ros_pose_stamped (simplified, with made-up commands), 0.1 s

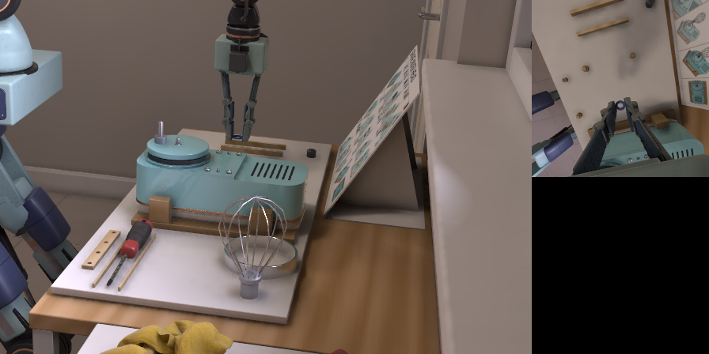R 480 93 850, 0 1 -100, 100 -3 0, 20. Base. Camera 685 -1514 1366, -8 93 -35, 99 11 6
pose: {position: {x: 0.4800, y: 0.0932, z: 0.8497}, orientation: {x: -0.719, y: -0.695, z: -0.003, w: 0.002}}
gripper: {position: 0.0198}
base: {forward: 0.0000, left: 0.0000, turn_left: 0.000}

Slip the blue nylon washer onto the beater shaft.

pose: {position: {x: 0.4551, y: 0.0568, z: 0.8748}, orientation: {x: -0.719, y: -0.695, z: 0.002, w: 0.003}}
gripper: {position: 0.0152}
